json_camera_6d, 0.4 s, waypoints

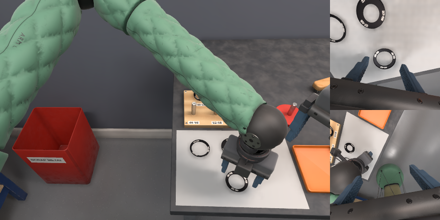R 252 75 362, 4 66 75, 60 58 -54, 110. L 195 168 610, 4 65 76, 86 36 -36, 72. Camera 1441, -4 -66 -75
{"right": {"position": [0.252, 0.075, 0.362], "rotation": [0.797, -0.476, 0.373, 0.603, 0.583, -0.544], "gripper": 0.110}, "left": {"position": [0.195, 0.168, 0.610], "rotation": [0.510, -0.665, 0.546, 0.859, 0.364, -0.360], "gripper": 0.072}}

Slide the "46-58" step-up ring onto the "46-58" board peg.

{"right": {"position": [0.252, 0.075, 0.361], "rotation": [0.796, -0.477, 0.372, 0.603, 0.583, -0.544], "gripper": 0.110}, "left": {"position": [0.194, 0.189, 0.633], "rotation": [0.511, -0.663, 0.547, 0.859, 0.362, -0.362], "gripper": 0.072}}
